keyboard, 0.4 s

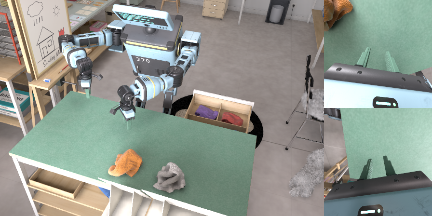R -398 1077 1453, 0 100 1, 7 1 -100, 31. L -150 1115 1238, 0 100 0, -45 0 89, 43. Base. Camera 2019, 2 63 78, 100 -4 0

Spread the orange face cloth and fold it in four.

L> a1 B 10 0 0.0
